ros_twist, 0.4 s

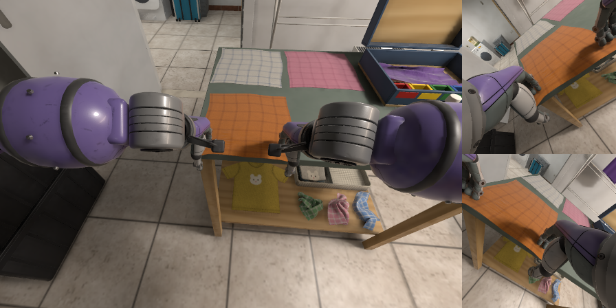R 480 -100 16, 0 0 -100, 100 6 0, 56, tips 15 11 124, 21 83 126, 4 82 125, -13 83 122. L 479 101 15, 0 -1 -100, -100 5 0, 56, tips 15 -11 125, 21 -84 126, 4 -82 125, -13 -83 122. Base. Head 5 52. Camera 190 7 393, 61 5 -79, 9 -100 0

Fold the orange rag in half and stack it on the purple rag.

right_twist: {linear: {x: -0.009, y: 0.000, z: 0.000}, angular: {x: 0.00, y: 0.00, z: 0.00}}
right_gripper: {position: 0.055}
right_thumb: {thumb_x: 0.000, thumb_y: 0.000, thumb_z: 0.000}
right_index: {index_x: 0.000, index_y: 0.000, index_z: 0.000}
right_middle: {middle_x: 0.000, middle_y: 0.000, middle_z: 0.000}
right_ring: {ring_x: 0.000, ring_y: 0.000, ring_z: 0.000}
left_twist: {linear: {x: -0.007, y: -0.002, z: 0.001}, angular: {x: 0.00, y: 0.00, z: 0.00}}
left_gripper: {position: 0.055}
left_thumb: {thumb_x: 0.000, thumb_y: 0.000, thumb_z: 0.000}
left_index: {index_x: 0.000, index_y: 0.003, index_z: 0.000}
left_middle: {middle_x: 0.001, middle_y: -0.005, middle_z: 0.001}
left_ring: {ring_x: 0.000, ring_y: 0.000, ring_z: 0.000}
cmd_vel: {linear: {x: 0.000, y: 0.000}, angular: {z: 0.000}}
head: {pan: 0.00, tilt: 0.00}
